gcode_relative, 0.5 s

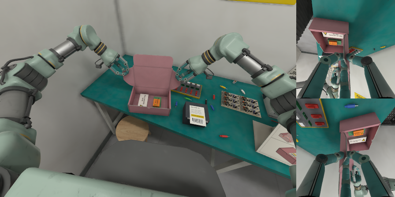R 597 -76 993, 9 61 -79, -75 56 34, 0, tips 0 -12 145, 7 0 146, -3 3 146. L 600 215 993, 9 -61 -79, 78 54 -32, 0, tips 0 8 146, 7 -3 145, -3 -6 145. Base. Head 9 49. Camera 103 13 1376, 64 10 -76, 15 -99 0

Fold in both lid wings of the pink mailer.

T1 G91 G1 X-14.1 Y19.7 Z-1.7 A1.0 B18.7 C-22.8 S14.7
T2 G91 G1 X-14.9 Y-20.0 Z-1.5 A-0.8 B19.3 C23.8 S14.5
